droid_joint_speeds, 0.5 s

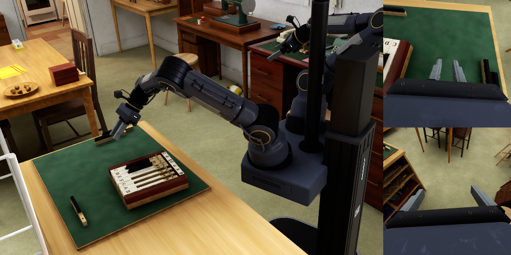R joints 13 -44 -14 137 13 37 119, 298 -308 246, 80 14 -59, 23 -97 9, 110. L joints 23 43 29 85 88 -74 110, 586 409 99, 24 66 -71, 94 -35 -1, 25. Torso joints 461. Base. Camera -545 1221 844, 59 -65 -48, -77 -63 -9

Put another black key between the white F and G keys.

[0.00, 0.00, 0.00, 0.00, 0.00, 0.00, 0.00, 0.00, -0.36, 0.64, -0.03, -1.18, -0.02, -0.16, -0.47, 0.77, 0.000, 0.000, 0.000, 0.000]
